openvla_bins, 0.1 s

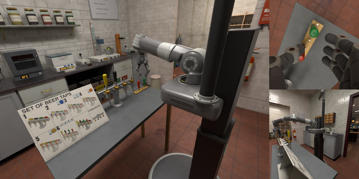R 94 -168 1366, 10 91 40, 96 1 -28, 42, tips 0 -34 175, 30 32 178, 0 32 178, -30 31 178. Base. Camera 1392, -6 -91 -42

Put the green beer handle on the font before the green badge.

130 130 134 128 128 128 70 128 128 128 128 128 128 128 128 128 128 128 128 128 128 128
